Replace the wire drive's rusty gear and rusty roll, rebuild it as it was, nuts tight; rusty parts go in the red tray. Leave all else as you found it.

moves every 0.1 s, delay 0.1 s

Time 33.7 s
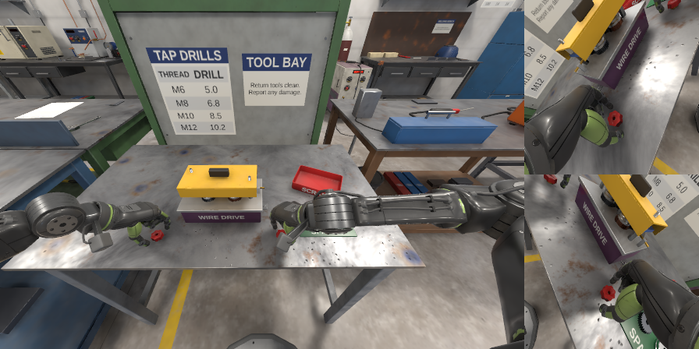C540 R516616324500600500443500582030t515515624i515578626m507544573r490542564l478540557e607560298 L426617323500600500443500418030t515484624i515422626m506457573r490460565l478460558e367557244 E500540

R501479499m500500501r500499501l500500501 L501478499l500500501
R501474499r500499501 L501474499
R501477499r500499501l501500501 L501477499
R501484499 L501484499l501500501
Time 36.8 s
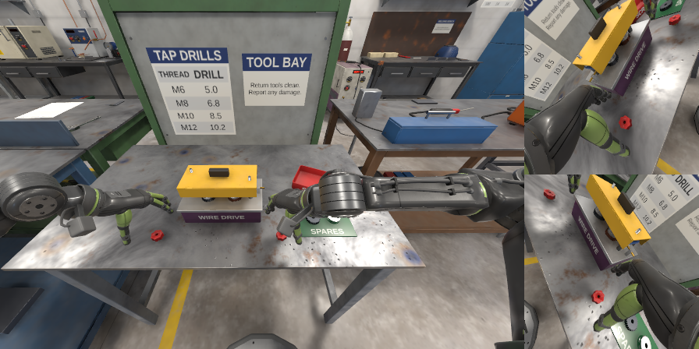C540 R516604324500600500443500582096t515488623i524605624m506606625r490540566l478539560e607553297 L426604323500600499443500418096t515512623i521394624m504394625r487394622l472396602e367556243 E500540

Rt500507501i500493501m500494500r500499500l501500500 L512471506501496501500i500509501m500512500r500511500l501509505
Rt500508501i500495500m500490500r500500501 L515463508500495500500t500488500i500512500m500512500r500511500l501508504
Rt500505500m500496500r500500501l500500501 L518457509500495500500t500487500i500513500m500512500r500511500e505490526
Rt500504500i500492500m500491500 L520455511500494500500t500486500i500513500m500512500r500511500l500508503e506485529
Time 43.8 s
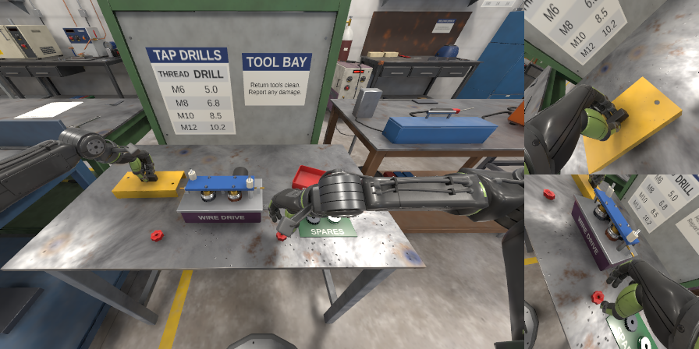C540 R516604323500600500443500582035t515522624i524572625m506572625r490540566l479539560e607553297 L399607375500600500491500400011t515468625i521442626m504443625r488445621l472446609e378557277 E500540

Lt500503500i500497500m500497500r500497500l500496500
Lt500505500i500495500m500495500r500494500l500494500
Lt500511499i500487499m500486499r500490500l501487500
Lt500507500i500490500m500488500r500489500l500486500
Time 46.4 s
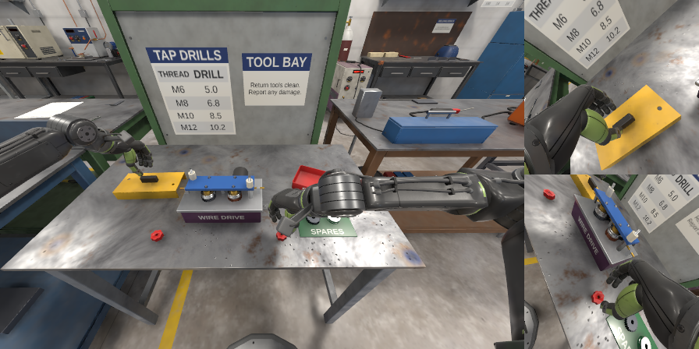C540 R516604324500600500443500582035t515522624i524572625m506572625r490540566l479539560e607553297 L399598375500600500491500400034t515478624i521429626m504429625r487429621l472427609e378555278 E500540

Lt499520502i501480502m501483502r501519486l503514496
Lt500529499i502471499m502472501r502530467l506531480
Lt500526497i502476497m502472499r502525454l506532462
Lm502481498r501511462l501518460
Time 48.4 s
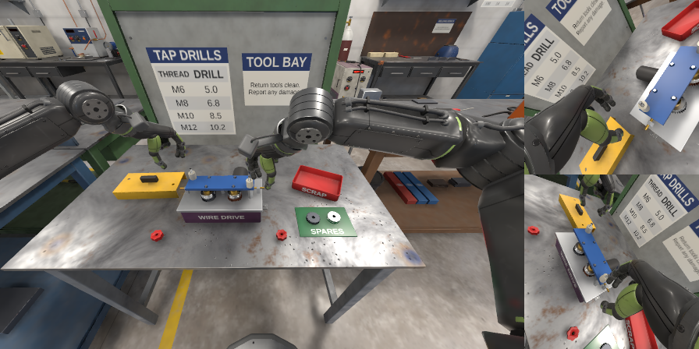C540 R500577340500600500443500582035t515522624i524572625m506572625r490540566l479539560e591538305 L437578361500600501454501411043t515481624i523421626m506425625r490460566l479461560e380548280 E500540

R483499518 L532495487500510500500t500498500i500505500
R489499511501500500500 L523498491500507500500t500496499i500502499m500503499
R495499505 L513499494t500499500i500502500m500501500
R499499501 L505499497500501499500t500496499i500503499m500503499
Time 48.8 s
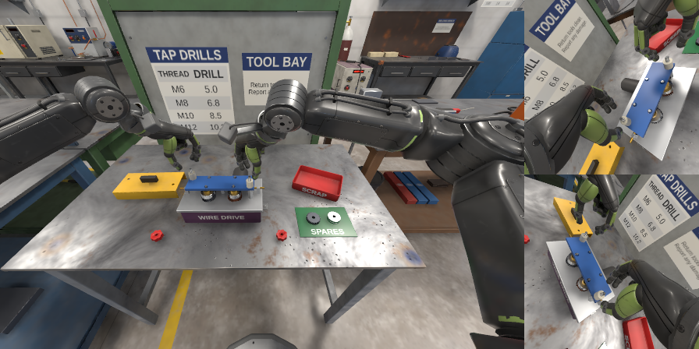C540 R493577347500600500443500582035t515522624i524572625m506572625r490540566l479539560e582538309 L448577356499600500443500418036t515478624i523427625m506428625r490460566l479461560e383547284 E500540

Lt500501500i501500500m500499500
Lt500500501i501500500m500499500
Lt500501501
hold
hold
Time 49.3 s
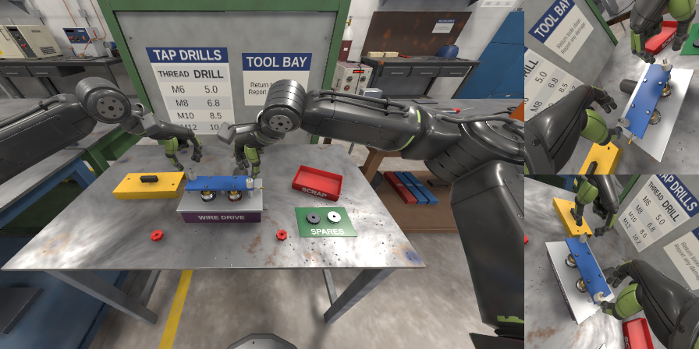C540 R493577348500600500443500582035t515522624i524572625m506572625r490540566l479539560e581538309 L449577356500600500443500418036t515478625i524428625m506428625r490460566l479461560e383547284 E500540

R502498499
hold
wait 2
R501505498e500499500 L501504499
R501511498 L501510499
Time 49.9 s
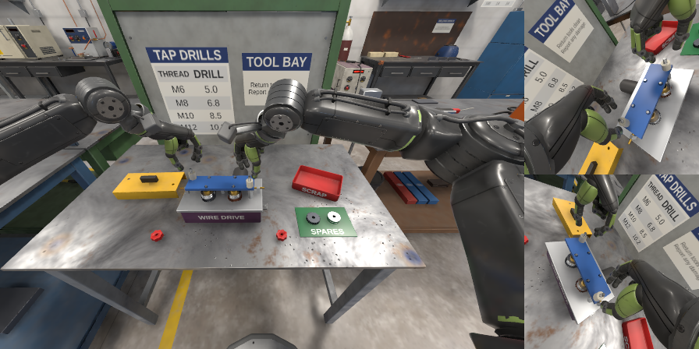C540 R493576348500600500443500582035t515522624i524572625m506572625r490540566l479539560e582538309 L449577356500600500443500418036t515478625i524428625m506428625r490460566l479461560e383547284 E500540

R501516499 L501516499
R501518499t500506500i500496500m500495500 L501518499t500494499i499505500m500504500
R501515499 L501515499
R501512499m500495500 L501511499t500494500i500505500m500504500
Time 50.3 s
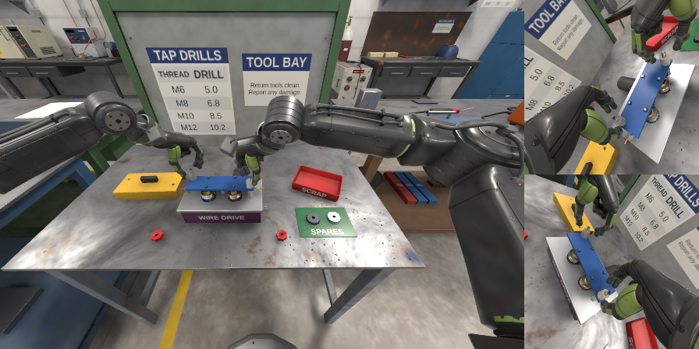C540 R493583347500600500443500582033t515523625i524571625m506571625r490540566l479539560e582540310 L449584356500600500443500418034t515477625i524429625m506429625r490460566l479461560e382550284 E500540

R501506498t500505500i500496500m500495500 L501506499i500505500m500504500
Rt500504500m500495500 Lt500497500i500505500m500504500
Rt500504500i500496500m500495500 Lt500496500i500505500m500504500
Rt500504500i500496500m500495500 Lt500496500i500505500m500504500
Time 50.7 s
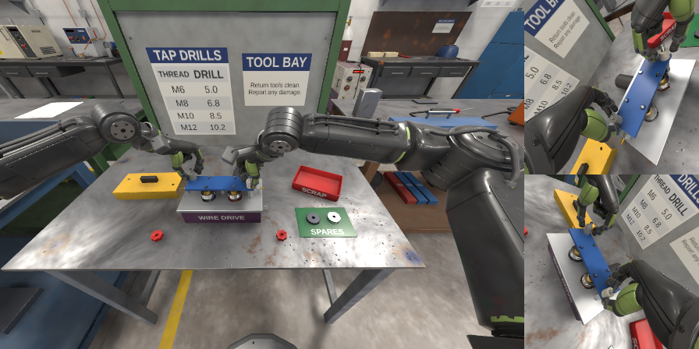C540 R493587347500600500443500582020t515530625i524566625m506564625r490540566l479539560e583542310 L449588356500600500443500418022t515471624i524436625m506434625r490460566l479461560e382551283 E500540

Rt500505500m500495500 Lt500496500i500505500m500504500
Rt499500500i500496501m500500499 Lt500501500i500505500m500505500
Ri500496500m500501499 Lt500501500i500500499m500505500
Ri500495500 Lm500505500
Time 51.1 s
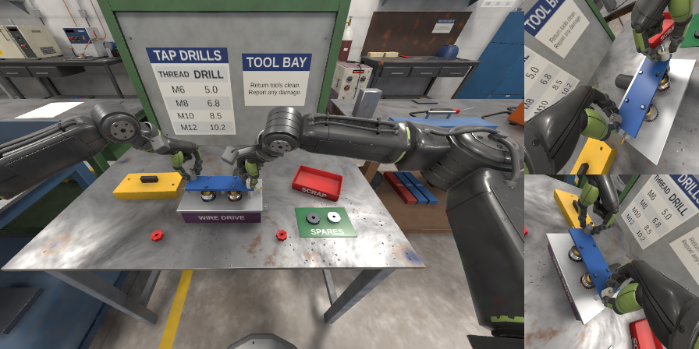C540 R493587347500600500443500582015t516532625i524562625m506561626r490540566l479539560e583542310 L449587356500600500443500418015t515469625i524440626m506439625r490460566l479461560e382551283 E500540

Rt500504499i500499500m500499500 Lt501492498i499503499m500500499
Rt501510498i499498499m500497499r500500499l500500499 Lt501486496i499507499m500502498r500500497l500500498
R501498499i499497499m500496499r500500497l501500497 L501497498t500490498i499505500m500500499l501500497
R502492499t501509498 L501491498i499506499m500503499r500500497
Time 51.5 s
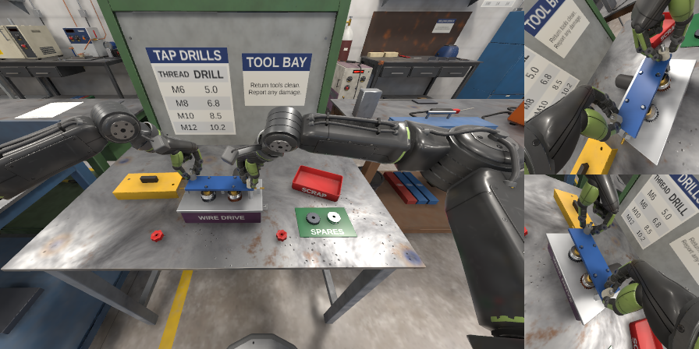C540 R493587347500600500443500582014t515532625i524560626m506562625r490540566l479539560e582542310 L449587356500600500443500418013t515468624i524440625m506440625r490460565l479461559e382551283 E500540

R502484499t501509497i499494498m500495498r500500497l501500497 L501484499t501491498i499507498r500500497l501499497
R501476499t501510497r500500497l501500497 L501476499t502490497m499505498r500500497e503488502
R502472499r500500497 L499472497r500500497l500500498
R513477497r500500497l500500498 L490476492t502489497r500500497l500500498
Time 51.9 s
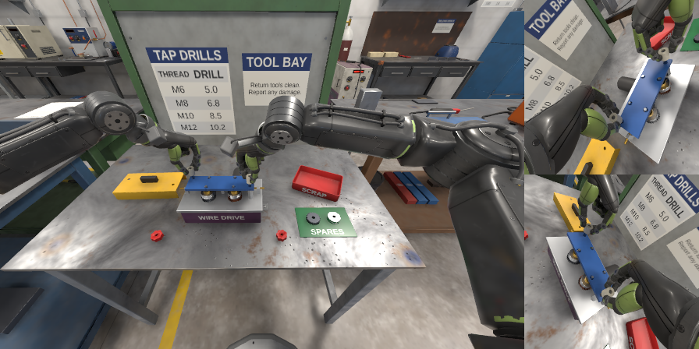C540 R493581347500600500443500582012t515533625i524560626m506561625r490540562l479539556e582539309 L449581356500600500443500418013t514468624i524441626m506440625r490460561l479460555e382548283 E500540

R525487496r500500497l500500498e519494491 L479486488i498508497l500500498
R534504495e530503488 L470502484r500499497l500499498
R537520495r500501498l500501498 L466517481t502489497l500499498
R531534496 L471532484500500501500
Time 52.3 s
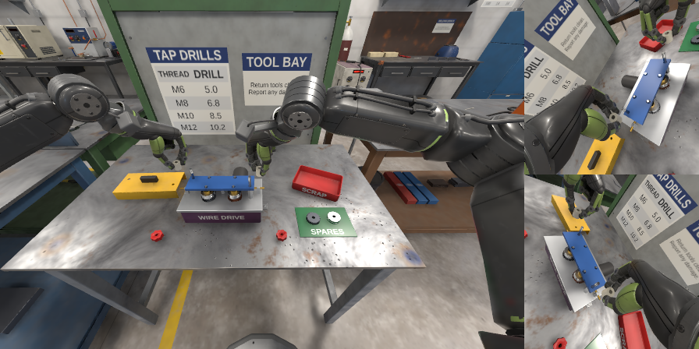C540 R502576346500600500443500582012t515533625i524560626m506561625r490540559l479539553e590538305 L440576352500600500443501418012t515468624i524441626m506441625r491460558l479460553e378548277 E500540

R522542497 L478542489t502488496r499499499l500499499
R517546498r499501499l500501499 L483546492i498508497l500499499
R516546498 L485546493r499498499
R514542497e510518494 L488543493t502487496i498509497
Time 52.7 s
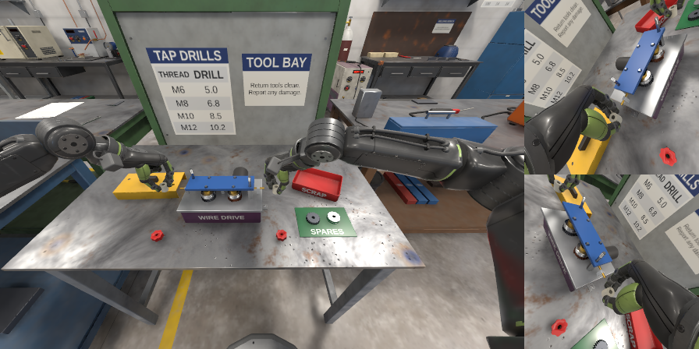C540 R513594345500600500443500582012t515533625i524560626m506561625r490541558l479540552e601548302 L429593347500600500443500418012t515467624i524441626m506441625r490459556l478458551e372554266 E500540

R510536497r500501499l500501499e506514496 L491538494
R506528498e504515498 L495529497m500504498
R503521499 L499522499
R501516500 L500517499i498510497
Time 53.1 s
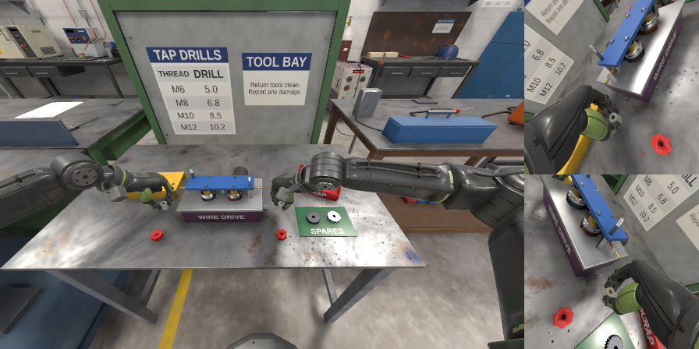C540 R517610344500600500443500582012t515533625i524560625m506561625r490542556l478542551e604556300 L425610345500600500443500418012t515467624i524441626m506441625r490457556l478458551e371558261 E500540

R501513500t501508498i499496499m500496499r500501500 L501513499t501490497i499507498m500503499
R501507499t500503500i500499500m500499500 L501506499t500496499i500502499m500501499
Rt500499500i500501500m500501500r500499500 L501501499t500501500i500499500m500499500
Rt500497500i500503500m500503500r500499500 Lt500503500i500497500m500497500
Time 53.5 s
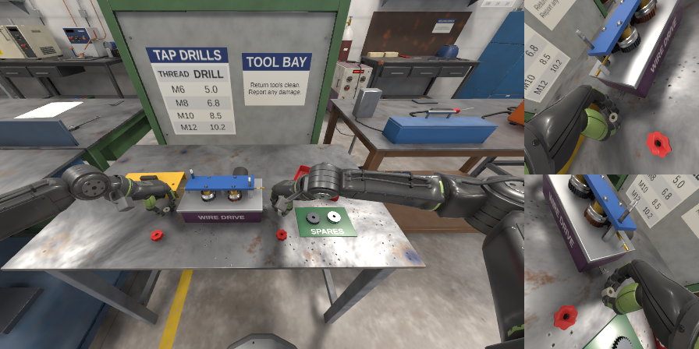C540 R517616344500600500443500582013t515533625i524561626m506561625r490543556l478542551e604559299 L424616344500600500443500418012t514468624i524441626m506441625r490457556l478458551e371559261 E500540

Rt500495500i500505500m500505500 Lt500505500i499495500m500495500
Rt500488499i500512499m500512499r500500503l500498504 Lt501511500i500487499m500488500r500500503l500502504
Rt500491500i500509500m500508500r500499504l500499503 Lt501508500i500490500r500501504l500501503
Rr500499508l501498506 Lm501494501r500502507l501502506
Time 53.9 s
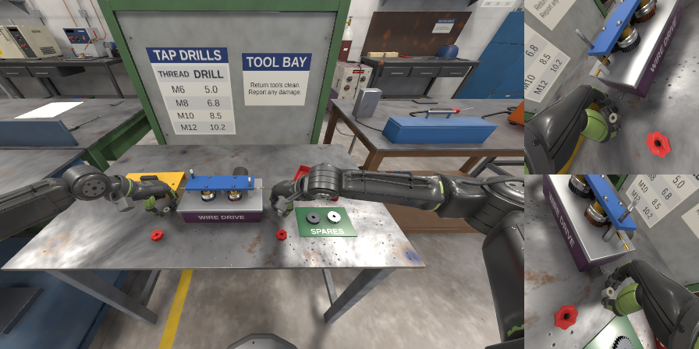C540 R517616344500600500443500582025t515527625i524566626m506567625r490541557l478541551e604559300 L424616344500600500443500418024t514474624i523434626m506434625r490457557l478459552e371559261 E500540

Rt500499500i500501500l501499503 Li500499500r500501504l501500503
Lr500499503l500500503
Rr500500502l500500502 Lr500500502l500500502
Lr500500502
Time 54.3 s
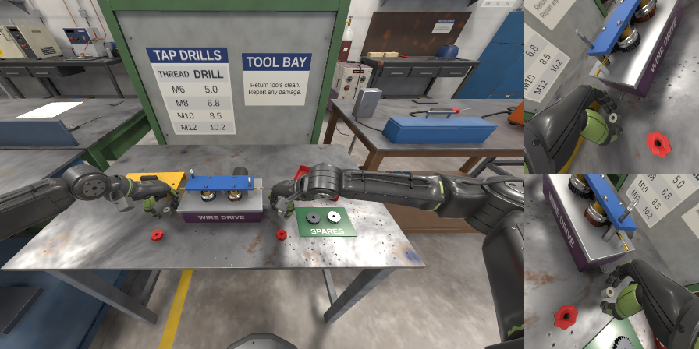C540 R517616344500600500443500582035t515522624i524572625m506572625r490540565l479539556e604559300 L424616344500600500443500418036t515479624i524428625m507428626r490458563l478460557e371559261 E500540

Rr500500501
Rl500500502 Lr500500501l501500501
Lr500501501
hold
R501496499 L501496499r500501501l500501501
R501493499 L501492499
R501490499 L501488499
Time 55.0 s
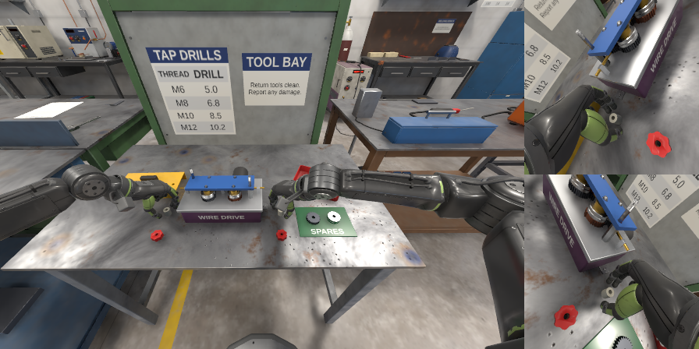C540 R517615344500600500443500582035t515522624i524572625m506572625r490540566l478539560e604559299 L424616344500600500443500418036t515479624i524428625m507428626r490460565l479461559e371559261 E500540

R501487499500499500500 L501484499t500506500i500494500m500494500
R502483498500498500500 L503475499500499500500t500518500i500482500m500482500
R503479498500497500500 L506466499500498500500i500482500m500482500e500491504
R504477497500496500500 L512459500500496500500i500488500e503489507
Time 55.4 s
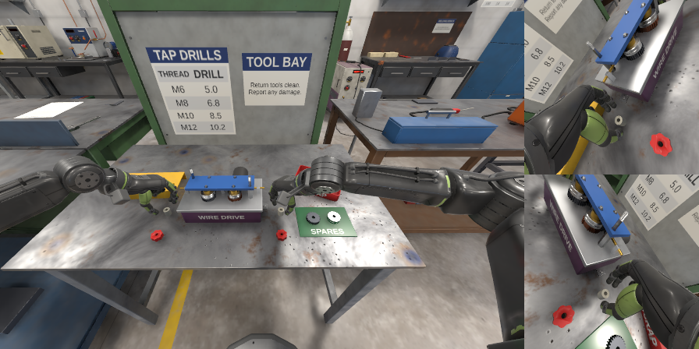C540 R517610344500600500442500581035t515522624i524572625m506572625r490540566l478539560e605556299 L425609345500600500443500418049t515485624i524421626m507422626r490460566l478461560e371558261 E500540

R504475496500494500500 L516454501500495500500e505489512
R505476495500493500500 L518453501500494500500e506488515
R506475495500492500500 L520454501500493500500t500501500
R506474495500492500500 L527461503500490500500
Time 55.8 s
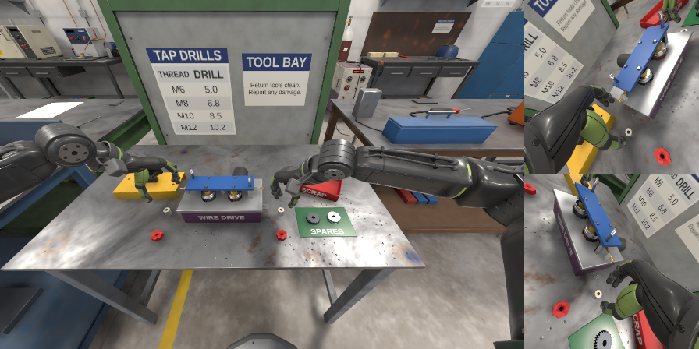C540 R519600343500600500435500576035t515522624i524572625m506572625r490540566l478539560e607551297 L430590345500600500450500414072t515497624i524409626m507410626r490460566l478461560e372553265 E500540

R506475495500492500500 L536471505499487500500
R506475496500492500500 L542484506499485500500
R506476496500492500500e504490495 L545494507500484500500
R505478496500493500500e502489496 L545499506500483500500
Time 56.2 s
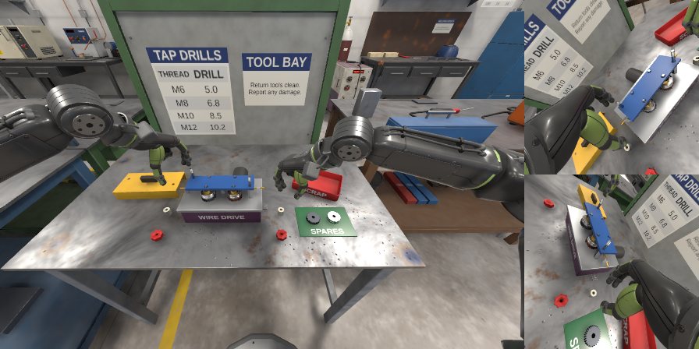C540 R521589341500600500426500567035t515522624i524572625m506572625r490540566l478539560e609548295 L445577348500600500467500406073t515497624i524409626m507409626r490460566l478461560e379547278 E500540

R504481496499494500500 L545500505500483500500
R504484496500495500500 L542501505501484500500e535486534
R503486497500496500500 L537504505501486500500e534488529
R502490497500497500500 L524509503500491499500
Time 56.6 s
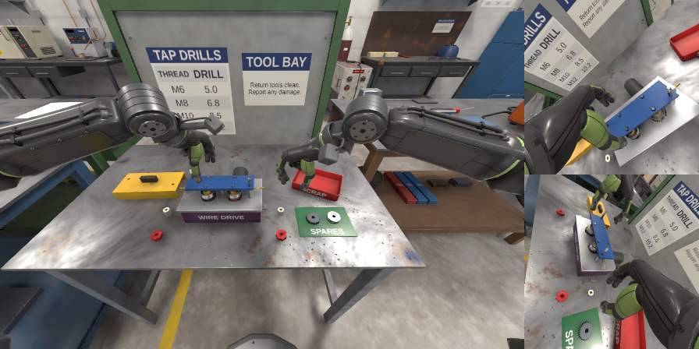C540 R523581340500600500420500560035t515522624i524572625m506572625r490540566l478539560e610544293 L464578351499600500491500400073t515497624i524409626m507409626r490460566l478461560e393541294 E500540

R501493498 L510512501500496499500
R499496498500499500500 L502508500
L500503499500500500500
hold
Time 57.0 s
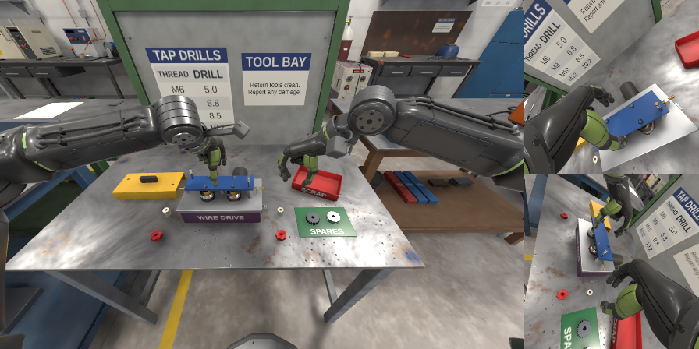C540 R523578339500600500418500557035t515522624i524572625m506572625r490540566l478539560e610543292 L470582352500600500500500400073t515497624i524409626m507409626r490460566l478461560e398541299 E500540

hold
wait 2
L499499499
R499499499 L498499499
hold
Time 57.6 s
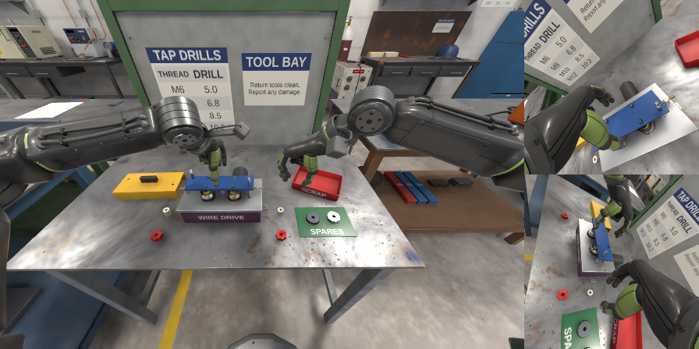C540 R523578339500600500418500557035t515522624i524572625m506572625r490540566l478539560e610543293 L470582352500600500500500400073t515497624i524409626m507409626r490460566l478461560e399541299 E500540

hold
hold
L500504499
L500510499
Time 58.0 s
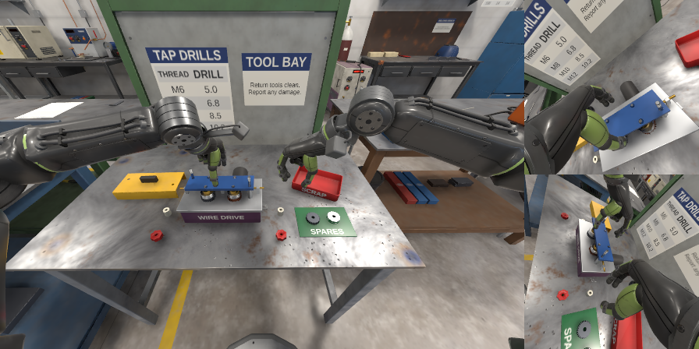C540 R523578339500600500418500557035t515522624i524572625m506572625r490540566l478539560e610543293 L470583352500600500500500400073t515497624i524409626m507409626r490460566l478461560e398541299 E500540

L500515499
L500518499t500494500i500504500m500505500
L500515499
L500511499i500504500m500505500
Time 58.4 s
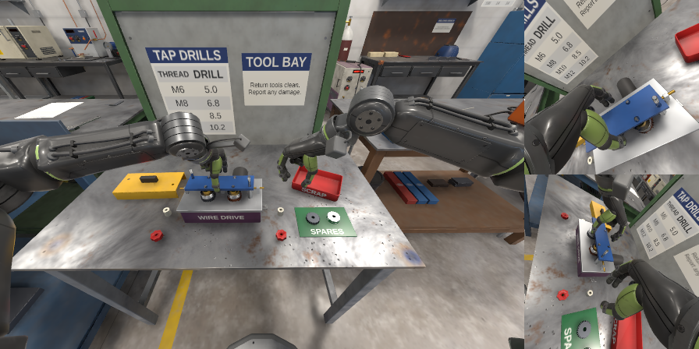C540 R523578339500600500418500557035t515522624i524572625m506572625r490540566l478539560e610543293 L470590352500600500500500400068t515495624i524411626m507412626r490460566l478461560e398545299 E500540

L500505499t500495500i500504500m500505500
Lt500495500i500504500m500505500
Lt500495500i500504500m500505500
Lt500496500i500504500m500506500
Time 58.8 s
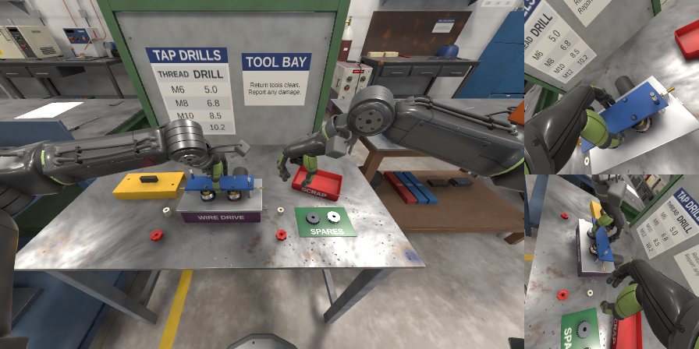C540 R523578339500600500418500557035t515522624i524572625m506572625r490540566l478539560e610543293 L470592352500600500499500400057t515489624i524416626m507418626r490460566l478461560e398546300 E500540

Lt500501500i500505500m500501500
Li500505500
Lt500494500i500502500m500504499
Lt501481498i499506499m499510498r500499498l501499498
Lt502471495i499511498m499514496r500500497
Lt502470494i499513498m499515496l501500497
L500499499t502470494i499515498m500517496r500500497l501500497
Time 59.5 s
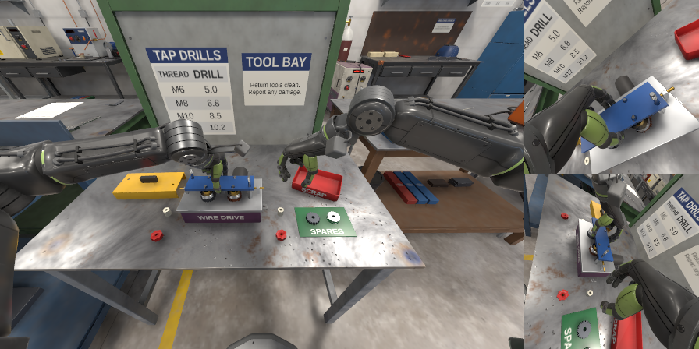C540 R523578339500600500418500557035t515522624i524572625m506572625r490540566l478539560e610543293 L470592352500600500499500400053t515487624i524420625m506420625r490460564l479460558e398546300 E500540

Lr500500497
Lr500500497l500500498
Rt500496501i500505502m499496498 Lm499516496r500500497l500500498
Rt499486502i497516502m499483487
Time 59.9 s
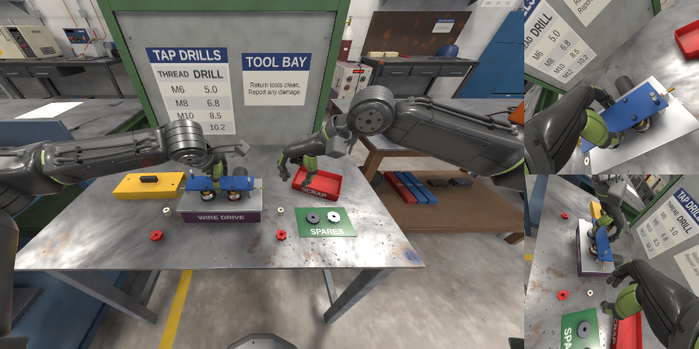C540 R523578339500600500418500557035t515521624i524572625m506572625r490540566l478539560e610543293 L470592352500600500500500400052t515487624i524420625m507420625r490460561l479461555e398546300 E500540

Rt500475500i494526500m499473469 Lt502469493r500499497l500499498
Rt500472498i493527497m500477460
Rt501479497i494518496m501489468
Rm501498480 Lr500499499l500499498
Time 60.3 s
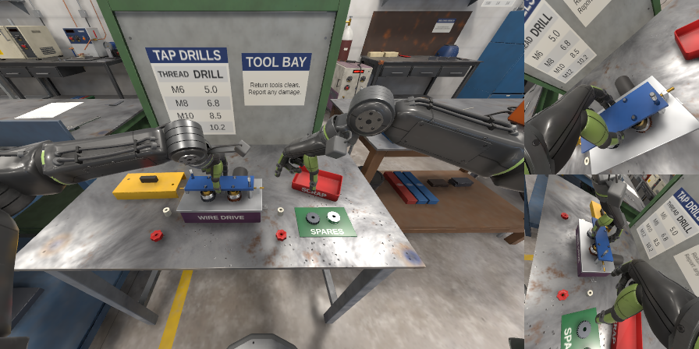C540 R523578339500600500418500557063t515495625i518601625m505544589r490540566l478539560e610543293 L470592352500600500499500400052t515487624i524420625m506420625r490459558l478460553e398546300 E500540

hold
Rt500499500m500500495
Lr499499499
Rt500503501i500497501 L500497499
L500492499
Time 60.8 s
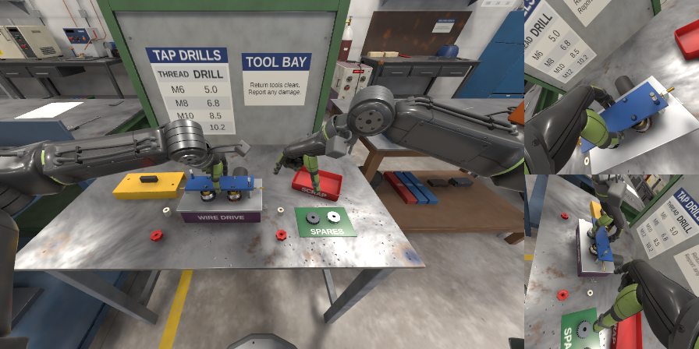C540 R523578339500600500418500557072t515487623i515606624m506544575r490540566l478539560e610543293 L470592352500600500499500400052t515487624i524420625m506420625r490458557l478459551e398546300 E500540

Ri500494502 L500485499
Rt500506502i500491503m500500499l501500499 L500478498
R500499499t500505501i500495501m501500500l501500500 L500472498e502484498
Rm500500501 L500471499
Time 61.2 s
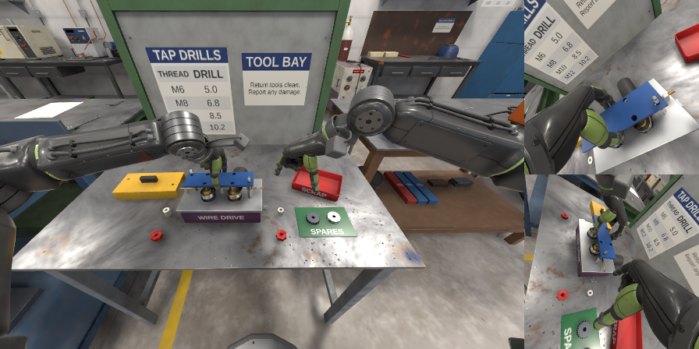C540 R523578339500600500418500557065t516491624i515600626m506543574r490540566l478539560e610543292 L470587351500600500500500400052t515487624i524420625m506420626r490458556l478459551e398544299 E500540

Rt500503500i500499500m500500499 L496472498
Rt500499499i500502499m499500500 L485477496
Rt500503499i500497499 L472484494
Rt499504499m500500501 L459493493
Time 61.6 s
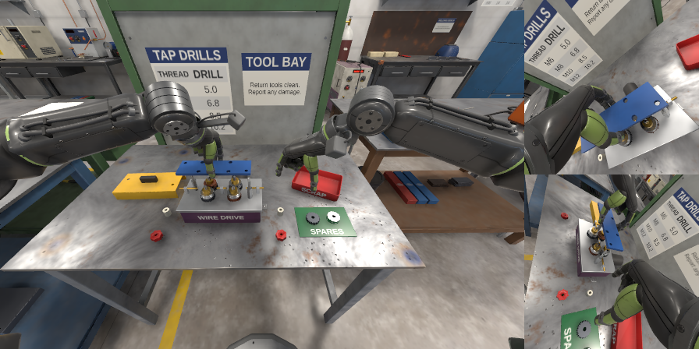C540 R523578339500600500418500557059t516496625i515597626m506543574r490540566l479539560e610543293 L467576351500600500500500400052t515487624i524420625m506420626r490458556l478459551e396539297 E500540

Rt499505500i499495500 L450500491
Rt500506500i500495500 L447502491
Rt500506501i500493501m500500499 L448502491e471509462
Rt500502500i500499500m500500499 L450502491
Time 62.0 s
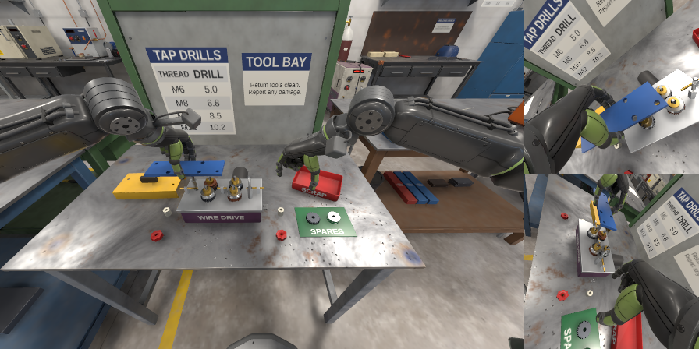C540 R523578339500600500418500557051t515501624i515592625m506543574r490540566l479539560e610543293 L447575348500600500500500400052t515487624i524420625m506420626r490458556l478459551e383543284 E500540

Rt500505500i500495500m501500500 L451502491
Ri500497500m500500501 L450505491
Rt500505500i500496500 L451509491500499500500
Rt500504500i500496500 L455518492
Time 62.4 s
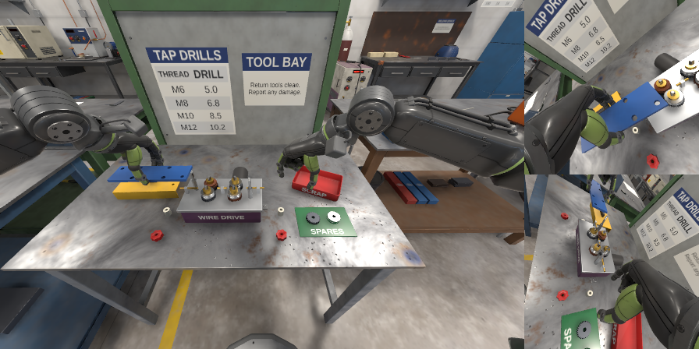C540 R523578339500600500418500557043t515507624i515586626m507543574r490540566l479539560e610543293 L425577345500600500500500400052t515487624i524420625m506420626r490458556l478459551e373548267 E500540

Rt500504500i500496500 L459526493
Rt500504500i500496500 L463533494
R501499499t500504500i500495500 L465535494
Rt500504500i500495500 L467536494
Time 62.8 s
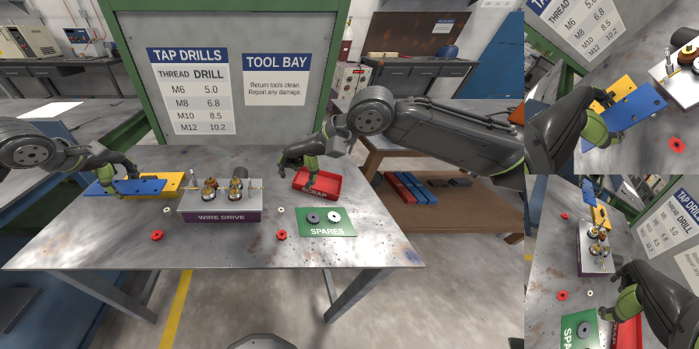C540 R523578340500600500418500557036t515511624i515582626m506543575r490540566l479539560e610543293 L406589342500600500500500400052t515487624i524420625m506420626r490458556l478459551e368554252 E500540

Rt500509500i500495500 L468536494
Rt500504500i500495500 L471536494
Rt500505500i500495500 L477533495
Rt500503500i500494500 L487525497
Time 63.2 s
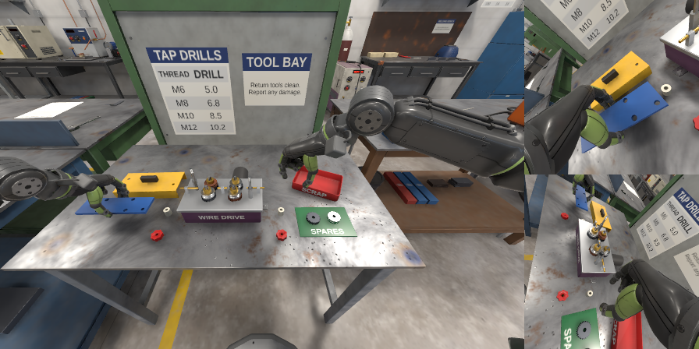C540 R523578340500600500418500557026t515519624i515576626m506543575r490540566l479539560e610543293 L392606340500600500500500400052t515487624i524420625m506420626r490458556l478459551e367557243 E500540

Rt500504500 L496516499
Rt500504500 L500506499
Ri500496499m500500499
Rt500501500i500499500
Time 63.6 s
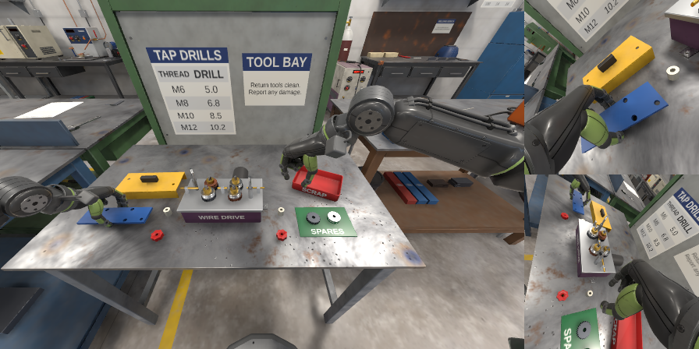C540 R523578340500600500418500557020t515522624i515570626m506543575r490540566l479539560e611543293 L388615339500600500500500400052t515487624i524420625m506420626r490458556l478459551e367557242 E500540

Rt500501500
hold
Rm500500501
L502497500
R502499499 L503497500
hold
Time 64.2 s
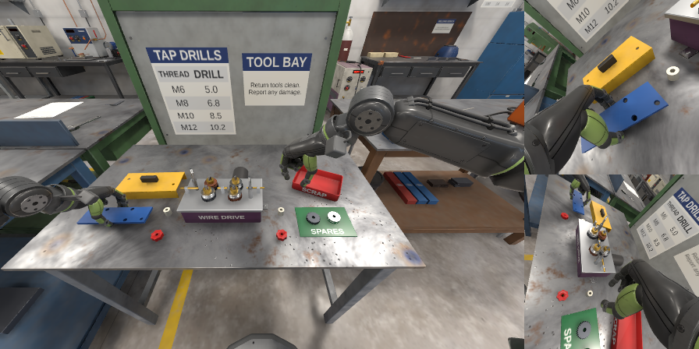C540 R523578340500600500418500557017t515524624i516570626m506543574r490540566l479539560e610543293 L388615339500600500500500400052t515487624i524420625m506420626r490458556l478459551e367557242 E500540

hold
hold
R493498501
R483498504500498500500
R472497507500496500500
